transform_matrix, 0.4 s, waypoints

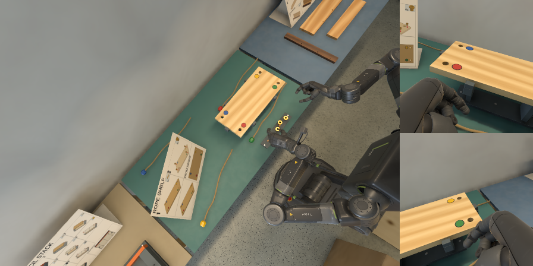R 472 -117 1106, 41 58 -71, 82 -57 0, 23, tips 15 21 125, 15 73 125, 6 44 75, -10 41 66, -21 39 60. L 466 88 1046, 40 -58 -71, -82 -58 1, 23, tips 15 -21 124, 15 -74 126, 7 -44 74, -10 -40 66, -21 -39 60. Base. Camera 415 537 2162, 30 -16 -94, -75 -65 -13
right matrix: 0.404 0.819 0.407 0.472 0.580 -0.574 0.578 -0.117 0.707 0.002 -0.707 1.106; gripper: 0.023; thumb: 0.015 0.021 0.125; index: 0.015 0.073 0.125; middle: 0.006 0.044 0.075; ring: -0.010 0.041 0.066; little: -0.021 0.039 0.060
left matrix: 0.409 -0.818 0.405 0.466 -0.574 -0.576 -0.582 0.088 0.709 0.005 -0.705 1.046; gripper: 0.023; thumb: 0.015 -0.021 0.124; index: 0.015 -0.074 0.126; middle: 0.007 -0.044 0.074; ring: -0.010 -0.040 0.066; little: -0.021 -0.039 0.060
base: 0.000 0.000 0.000

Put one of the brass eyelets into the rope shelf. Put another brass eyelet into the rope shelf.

right matrix: 0.315 0.906 0.282 0.474 0.680 -0.423 0.599 -0.058 0.662 0.003 -0.749 0.970; gripper: 0.024; thumb: 0.015 0.020 0.124; ring: -0.010 0.041 0.067; little: -0.021 0.039 0.059
left matrix: 0.332 -0.896 0.294 0.464 -0.676 -0.443 -0.589 0.081 0.658 -0.003 -0.753 0.956; index: 0.015 -0.074 0.125; middle: 0.007 -0.043 0.074; ring: -0.010 -0.041 0.066; little: -0.022 -0.039 0.059
